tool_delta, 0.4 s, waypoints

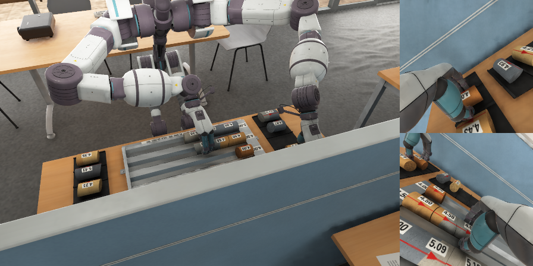R 11 837 767, 3 99 -11, 31 -11 -94, 41, tips 20 27 153, 29 88 154, 6 89 155. L 406 836 676, 2 99 -11, -27 11 96, 49, tips 21 -23 153, 30 -92 155, 6 -92 155. Base. Camera 873, -1 71 71, 100 1 0

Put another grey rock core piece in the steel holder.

R501500502500500500485t502516497i500490498m500494498 L500500502500500500496t500497500i500505500m500504500 B500500500
